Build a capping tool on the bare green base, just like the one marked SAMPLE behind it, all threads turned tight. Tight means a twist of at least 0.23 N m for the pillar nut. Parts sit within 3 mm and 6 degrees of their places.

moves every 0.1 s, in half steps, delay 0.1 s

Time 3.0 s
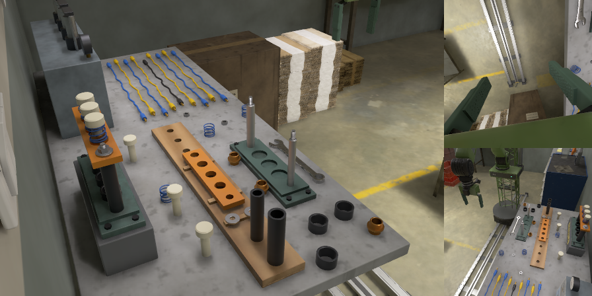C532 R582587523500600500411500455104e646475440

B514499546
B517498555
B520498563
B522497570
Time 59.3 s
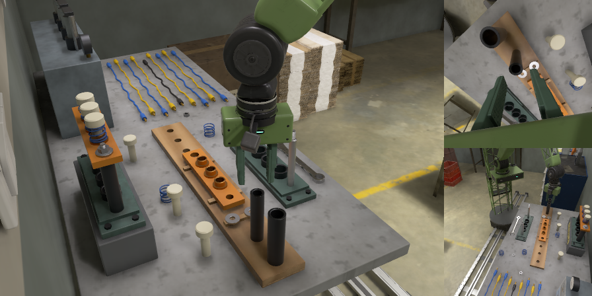C532 R511614399500600500400500492040e587464383

R500518500
R500506500
hold
hold
hold
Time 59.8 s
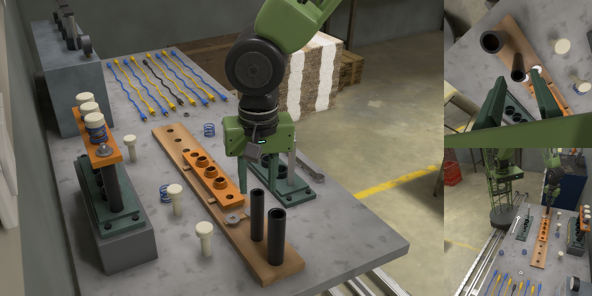C532 R512617399500600500400500491040e585466383

R500504500
R500508500
R500512500
R500512500
R500512500
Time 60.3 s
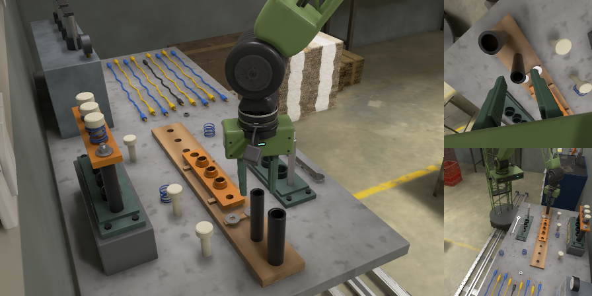C532 R512619399500600500400500491040e584467383

R500512500
R500512500
R500512500
R500512500
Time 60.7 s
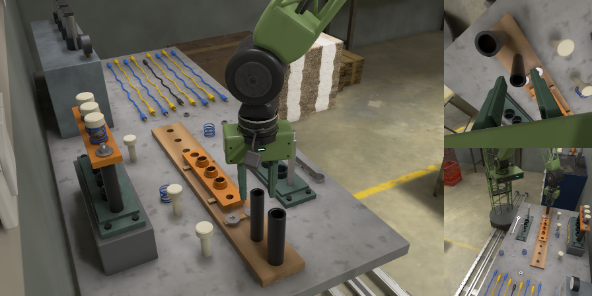C532 R512621399500600500400500491040e583468383

R500510500
R500510500
R500512500
R500512500
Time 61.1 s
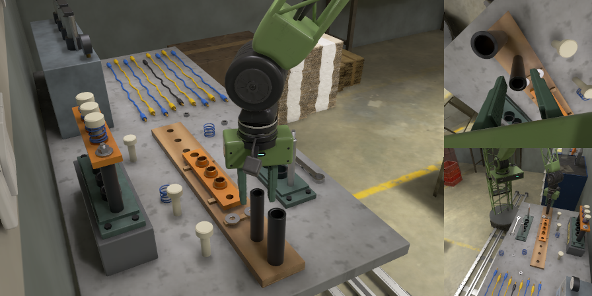C532 R512623399500600500400500491040e581469383

R500512500
R500510500
R500510500500500500476
R500506500
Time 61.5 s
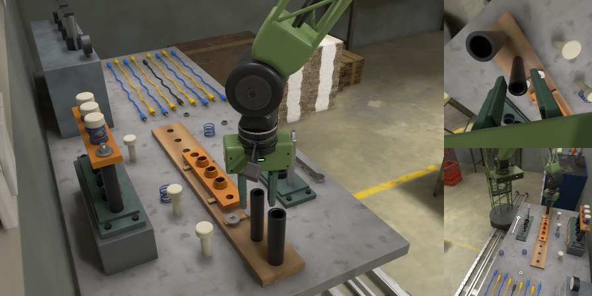C532 R512626399500600500400500491040e580471384

R500504500
hold
hold
hold
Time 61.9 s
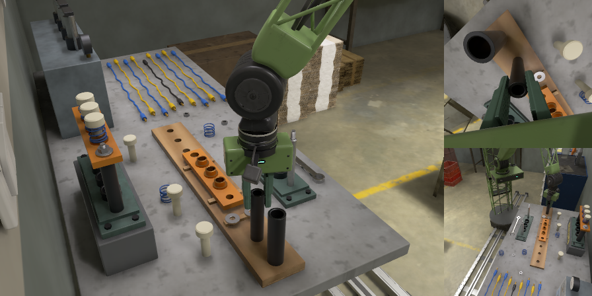C532 R512627399500600500400500491025e580471384

hold
R500482500
R500458503
R505428510500498500500
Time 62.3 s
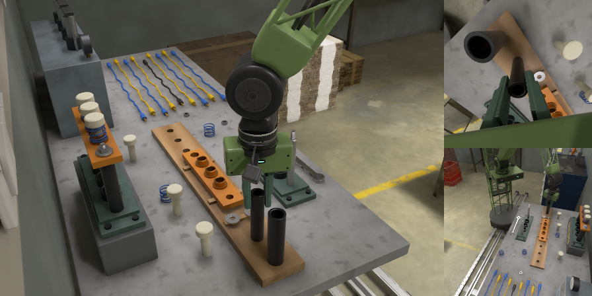C532 R512626399500600500400500491025e580471384

R512408522500496500500
R524404541500496500500
R532412559500496500500
R537422572500496500500
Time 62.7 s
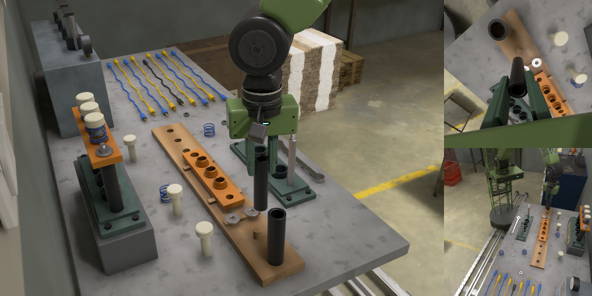C532 R514608404500600500401500489025e591461385

R542430576501496499500
R545434579501496499500
R545438582500496500500
R545446582500496500500
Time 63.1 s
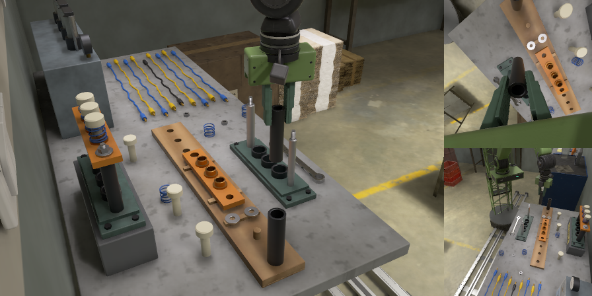C532 R523593420500600500401500486025e604452391

R543458577500496500500
R532484562501496499500
R523506543
R511522521
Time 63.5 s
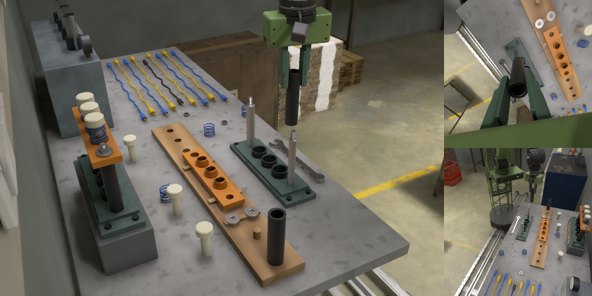C532 R532584436500600500401500483025e613448398

R505524507
R500514500
R499504499
hold
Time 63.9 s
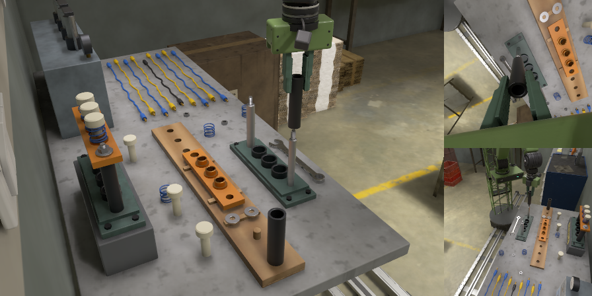C532 R533589439501600500402501483025e612450400

hold
R499516499
R499530499
R500534500
R500528500
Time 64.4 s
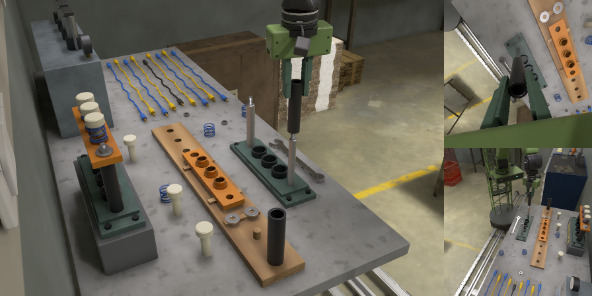C532 R533591439500600500402501483025e610451401

R500526500
R500532500
R500554500
R500574500
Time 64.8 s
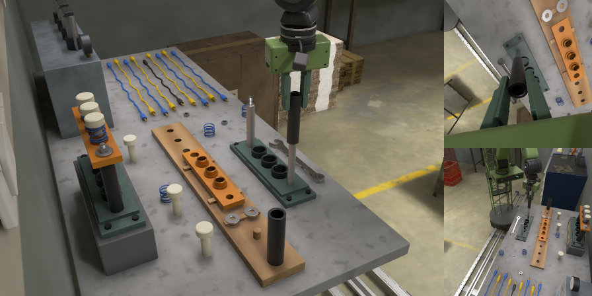C532 R533599439501600500402501483025e606454403

R499584501
R500584500
R500574500500498503500
R500556500
